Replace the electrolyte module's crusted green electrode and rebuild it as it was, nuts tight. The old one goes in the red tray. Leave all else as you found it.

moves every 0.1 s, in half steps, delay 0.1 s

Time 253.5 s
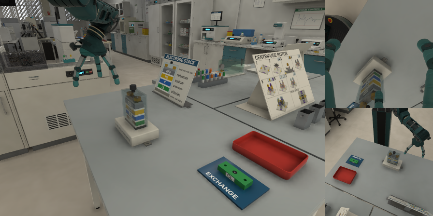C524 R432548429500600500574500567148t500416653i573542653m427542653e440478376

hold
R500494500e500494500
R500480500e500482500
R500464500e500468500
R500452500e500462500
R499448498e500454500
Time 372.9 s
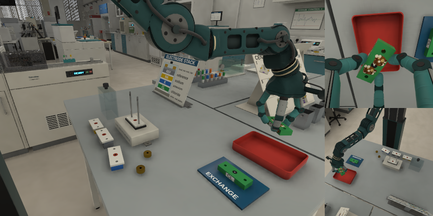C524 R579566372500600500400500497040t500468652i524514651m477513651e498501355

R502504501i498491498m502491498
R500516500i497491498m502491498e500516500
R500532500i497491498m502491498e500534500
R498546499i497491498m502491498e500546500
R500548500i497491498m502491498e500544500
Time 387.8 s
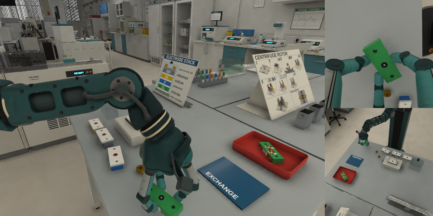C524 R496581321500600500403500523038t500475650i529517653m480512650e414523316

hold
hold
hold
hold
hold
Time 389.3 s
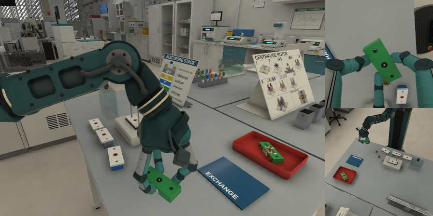C524 R495569326501600500403501524038t500475650i529517653m480512650e414523318

R471462601499508502500
R472472605501508502500
R472476605501510502500
R470476605501510502500
R470474605501508502500
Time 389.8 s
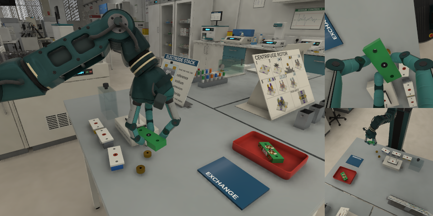C524 R488559351500600499405500531038t500475650i529517653m480512650e416521327

R470476605501508502500
R472476605501510502500
R470476605499510502500
R470476605499508502500
R470474605501508502500
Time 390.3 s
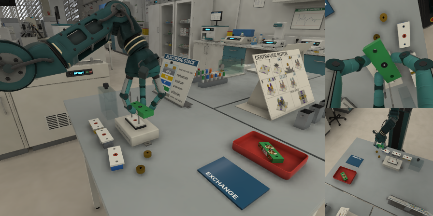C524 R481553379499600499408499539038t500475650i529517653m480512650e420516342

R472474603501508502500
R473476599500508500500
R477482585500508500500
R482488565501506502500
R491504536
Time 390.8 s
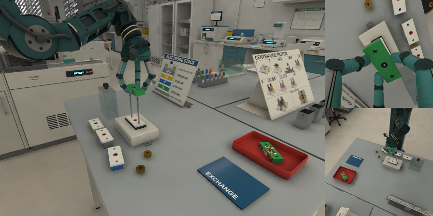C524 R473547405498600499411499546038t500475650i529517653m480512650e423505360

R495520514
R499518502502500499500
hold
hold
R502504499501500502500
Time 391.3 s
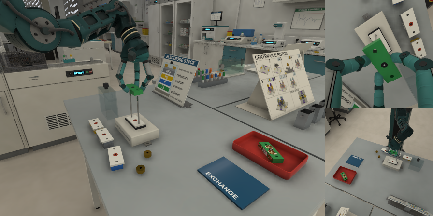C524 R472549410498600499412498547038t500475650i529517653m480512650e423502363

R502510499499502502500
R502512499
R500512500
R500510500
R499510498
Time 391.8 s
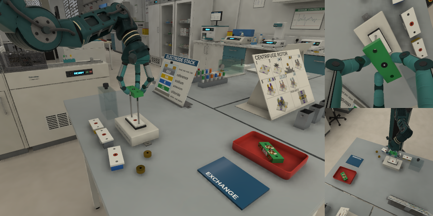C524 R472552410497600499412498548038t500475650i529517653m480512650e423502364

R500506500
hold
hold
hold
R499506498
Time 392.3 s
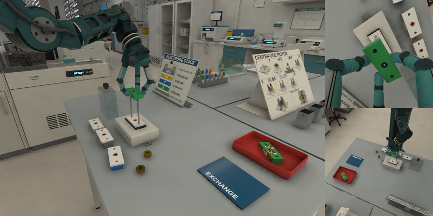C524 R472553410496600499412498548038t500475650i529517653m480512650e423502364

R499514498499500502500
R500518500
R501516502
R500510500
hold
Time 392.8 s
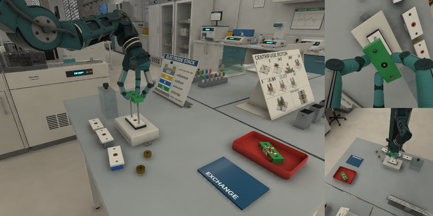C524 R472557410495600498412497548038t500475650i529517653m480512650e424501364

hold
R498512499500498500500
R498526501
R498540501
R500548500
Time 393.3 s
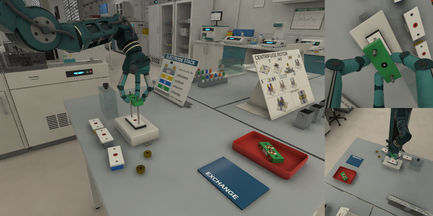C524 R472560410495600498412497547038t500475650i529517653m480512650e423502363

R499554498
R499554498
R500550500
R500546500
R500534500
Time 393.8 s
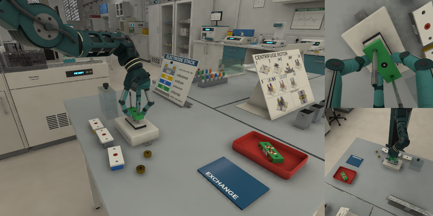C524 R472574409495600498412497547038t500475650i529517653m480512650e424500365

R500522500
hold
hold
hold
hold
R500500500t500502499i487492495m505497498
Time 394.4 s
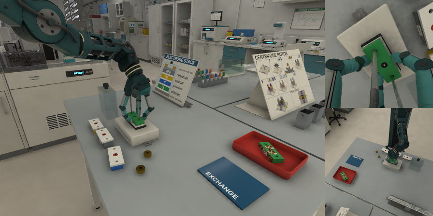C524 R472578409495600498412497547038t500475650i529517653m480512650e425498367

R500500500500502500500t500494501i495497498m496502501
Rt500485502i505503500m486508502
Rt500482502i509505500m483510502
R500498500t500486501i510506500m485509501
R500494500t500494500i506503500m493504500
R500480500501498498500t500499500i502501500
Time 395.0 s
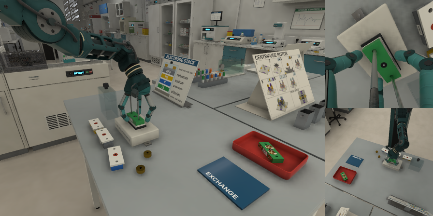C524 R472578410495600498412497548070t500456652i537522653m463522652e425498367

R499462498
R499434498501498498500
R500410500501500498500
R498396501501500496500
R498398499
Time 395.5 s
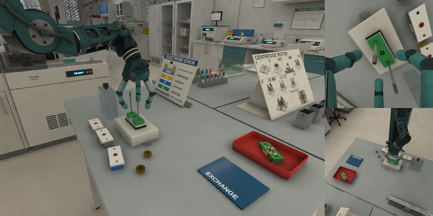C524 R472562410498600500412499547071t500456652i538522653m462522652e422503363

R497418488501494498500
R494448479501488498500
R487488460500480500500
R482518447498472501500
R478542435498466501500
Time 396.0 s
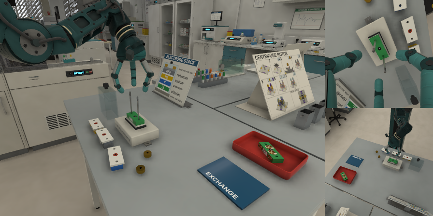C524 R470548404500600500407500537071t500456652i538522653m462522652e420508358

R475550432500462500500
R474552428500460500500
R476552428500460500500
R476552428500462500500
R475552430500462500500
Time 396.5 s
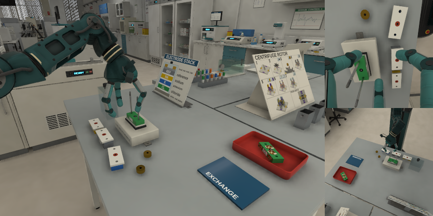C524 R464561386500600500400500503071t500456652i538522653m462522652e409521338

R475552430500462500500
R475552430500462500500
R479550437502466499500
R482548449502472499500
R487546468500482500500
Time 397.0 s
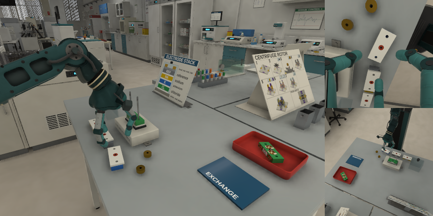C524 R458574368500600500404500470071t500456652i538522653m462522652e396526318

R494540487
R499524498
hold
R500502500
hold
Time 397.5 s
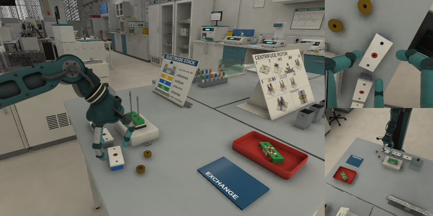C524 R457581365500600500406500465071t500456652i538522653m462522652e392526314

hold
R502510499
R504520499500502500500
R504528499
R502532499
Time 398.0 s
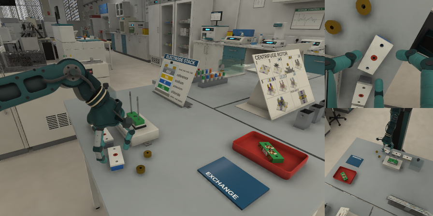C524 R457584365500600500406500466071t500456652i538522653m462522652e392526314

R500528500
R500520500
hold
hold
R500500500
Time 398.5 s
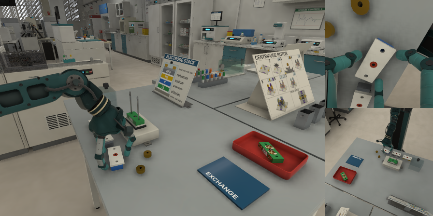C524 R457589365500600500406500466071t500456652i538522653m462522652e392526314

hold
Rt500503500i497499500m502499500
Rt500508500i493496500m507496500
R501500502t500502500i498499500m502499500
Rt500505499i493496498m507496499
Rt500504500i496498500m503498500
Ri496498500m504498500
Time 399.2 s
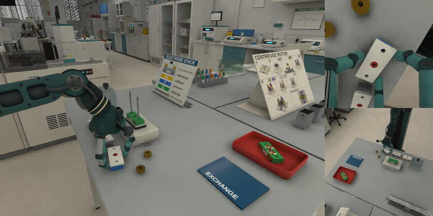C524 R457589365500600500406500466061t500461652i533519652m466519652e392526314

Rt500501500i499500500m501499500
Rt500504498i494497498m506496498
Rt500509497i489494496m511493496
Rt500511497i488493496m512493496
Rt500512497i489494497m511494497
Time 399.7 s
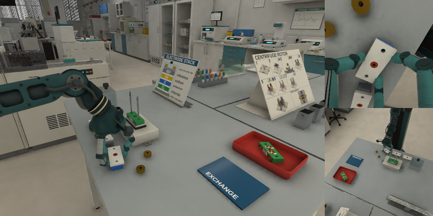C524 R457589365500600500406500466050t500464652i528516651m473516651e392526314

R500496500t500513497i491494498m507496499
R500492500i492494498m506496499
R500478500i492494497m506495498
R500458500i492494497m506495498
R501430502i493493497m506495498
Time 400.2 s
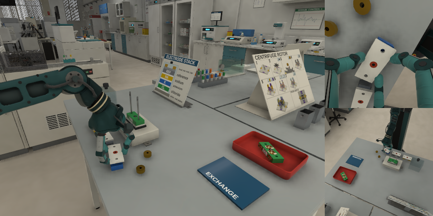C524 R457586365500600500406500466048t500463652i527515651m474515651e392526314

R502410508500498500500i493493497m506494498
R507404525500496500500i493493497m506494498
R512408544498492501500i493492497m506494498
R518422568499490502500i494492497m505494497
R521438585501488502500i494492497m505493497
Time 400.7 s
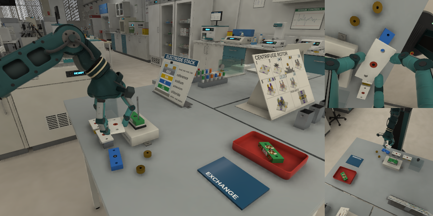C524 R459564372501600500407501462048t500463652i526515651m474515651e396526319

R524452595500486500500t500512496i494492497m504493497
R524460597500484500500i494491497m504493498
R524462597500484500500t500513496i494491497m504493498
R523462591500486500500i495491497m504493498
R518470576500490500500i495491497m504493498
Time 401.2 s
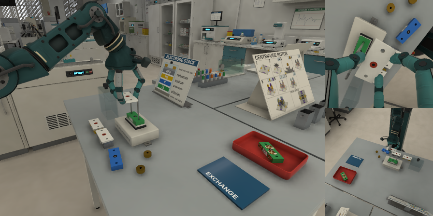C524 R465552396500600500413500451048t500463652i526515651m474515651e411520338

R513482555502492501500i495490497m504493498
R508502531i495490497m503493498
R503518512502498499500i495490497m503493498
R501516502i495490497m503493498
R499506498i496490497m503492498
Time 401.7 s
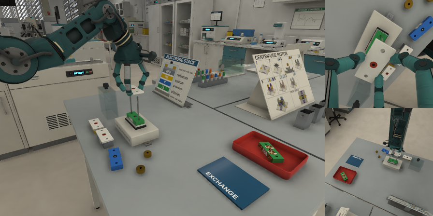C524 R467551407500600500416499446048t500463652i526515651m474515651e416515347

Ri496490497m503492498
Ri496490497m502492498
R500502500i496490498m502492499
R500506500i496490498m502492499
R499510498501498498500i496490498m502492499
R499512498i496490497m502491498
